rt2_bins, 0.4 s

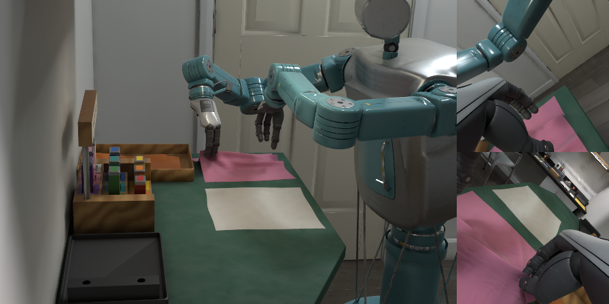R 593 -90 844, 0 0 -100, 6 100 0, 0, tips 18 38 122, 21 52 124, 5 45 125. L 430 -94 867, 0 0 -100, -4 100 0, 48, tips 15 -15 125, 21 -78 126, 4 -79 125. Base. Camera 1045 1520 1416, -28 -90 -32, -96 28 4

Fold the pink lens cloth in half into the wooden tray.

0 129 128 137 128 128 128 255 128 128 128 128 128 128 128 128 128 128 128 128 128 128 128 127 128 128 128 128 128 128 128 128 128 128 128 128
